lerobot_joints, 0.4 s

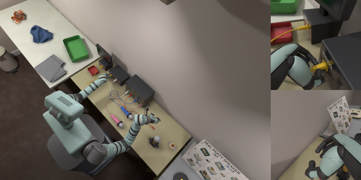R joints 35 12 8 121 40 -136 138, 533 -296 293, 66 30 -69, 26 -95 -17, 13, tips 14 21 90, 14 58 92, 5 36 63. L joints 25 14 5 77 7 -79 136, 589 373 32, 66 -19 -72, 2 -96 26, 4, tips 14 -26 91, 16 -47 92, 5 -38 52. Torso joints 303. Base. Camera 90 -443 1464, 36 32 -88, 73 -68 6
{"right_j1.pos": 35.0, "right_j2.pos": 12.4, "right_j3.pos": 7.8, "right_j4.pos": 120.9, "right_j5.pos": 39.6, "right_j6.pos": -135.8, "right_j7.pos": 138.2, "right_grip.pos": 17, "right_thumb_x.pos": 14.2, "right_thumb_y.pos": 21.0, "right_thumb_z.pos": 90.5, "right_index_x.pos": 14.1, "right_index_y.pos": 57.7, "right_index_z.pos": 91.9, "right_middle_x.pos": 5.3, "right_middle_y.pos": 36.2, "right_middle_z.pos": 62.6, "left_j1.pos": 25.4, "left_j2.pos": 13.8, "left_j3.pos": 5.0, "left_j4.pos": 77.4, "left_j5.pos": 6.7, "left_j6.pos": -78.8, "left_j7.pos": 135.9, "left_grip.pos": 5, "left_thumb_x.pos": 13.6, "left_thumb_y.pos": -25.6, "left_thumb_z.pos": 91.2, "left_index_x.pos": 15.6, "left_index_y.pos": -46.8, "left_index_z.pos": 92.3, "left_middle_x.pos": 5.4, "left_middle_y.pos": -38.0, "left_middle_z.pos": 52.3, "t1.pos": 302.9, "forward.pos": 0.0, "left.pos": 0.0, "turn_left.pos": 0.0}

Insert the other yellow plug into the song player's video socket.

{"right_j1.pos": 35.0, "right_j2.pos": 12.4, "right_j3.pos": 7.8, "right_j4.pos": 121.0, "right_j5.pos": 39.6, "right_j6.pos": -135.8, "right_j7.pos": 138.2, "right_grip.pos": 17, "right_thumb_x.pos": 13.4, "right_thumb_y.pos": 20.6, "right_thumb_z.pos": 90.3, "right_index_x.pos": 14.1, "right_index_y.pos": 58.3, "right_index_z.pos": 92.4, "right_middle_x.pos": 5.3, "right_middle_y.pos": 36.2, "right_middle_z.pos": 61.9, "left_j1.pos": 25.3, "left_j2.pos": 13.6, "left_j3.pos": 5.5, "left_j4.pos": 78.8, "left_j5.pos": 7.2, "left_j6.pos": -80.1, "left_j7.pos": 135.5, "left_grip.pos": 18, "left_thumb_x.pos": 14.5, "left_thumb_y.pos": -17.3, "left_thumb_z.pos": 91.0, "left_index_x.pos": 14.7, "left_index_y.pos": -58.7, "left_index_z.pos": 91.3, "left_middle_x.pos": 5.5, "left_middle_y.pos": -37.0, "left_middle_z.pos": 56.3, "t1.pos": 302.9, "forward.pos": 0.1, "left.pos": 0.0, "turn_left.pos": 0.0}
